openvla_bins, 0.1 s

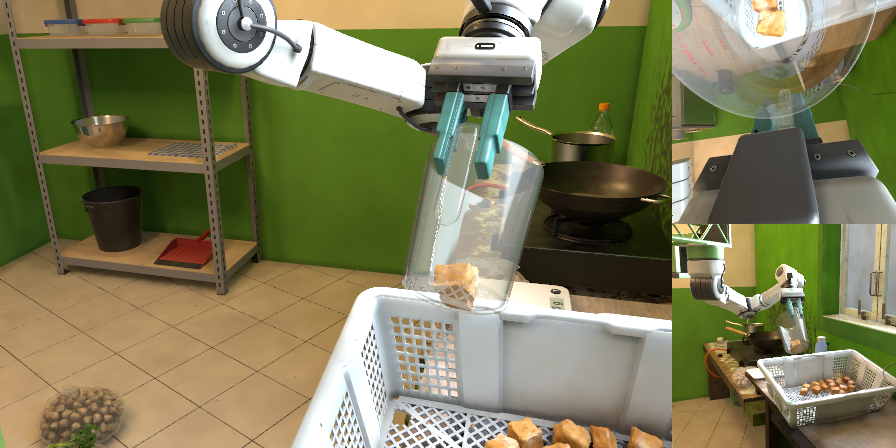R 114 -58 533, -30 88 -37, 90 13 -41, 26. Camera 530, -2 -94 -35

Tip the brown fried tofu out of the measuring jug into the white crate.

123 132 118 115 126 134 1
